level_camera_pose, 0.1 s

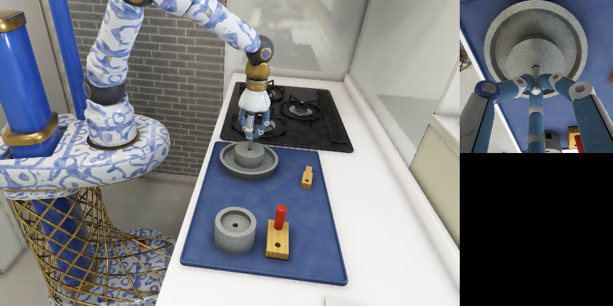R 88 462 812, 0 100 -1, 70 -1 -72, 6, tips 0 -12 146, 10 5 146, -9 5 146. Base. Camera 1429, 3 55 84, 100 -5 0
R522615453500600499570499428006t500500500i500500500m500500500 B500500500

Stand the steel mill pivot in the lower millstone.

R522617453500600499570499428000t500512493i484490489m517490489
